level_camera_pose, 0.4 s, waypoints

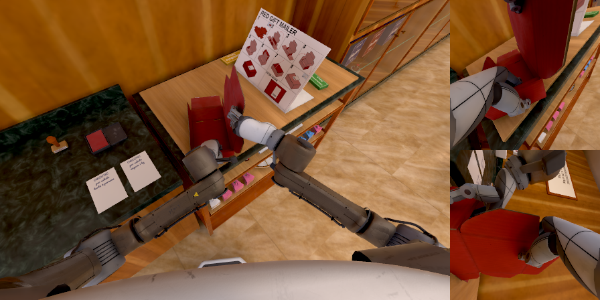R 39 504 472, -29 29 91, -89 -43 -15, 0, tips 17 43 134, 25 53 134, 4 60 136, -11 66 131. L -17 671 402, 26 97 5, 16 1 -99, 4, tips 19 -50 131, 25 -70 135, 6 -72 133, -11 -79 131. Base. Head -6 56. Camera 712, 0 83 56, 100 0 0
R510626368471529591411457485000t500500500i500500500m500500500r500500500 L496668351526597505516501401004t500500500i500500500m500500500r500500500 B500500500 E500500

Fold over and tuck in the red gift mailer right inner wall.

R510629368471531591411456487000t507543474i494480489m501485492r500496499 L496668350526597505516501401000t501475486i496525491m500503499r500506499
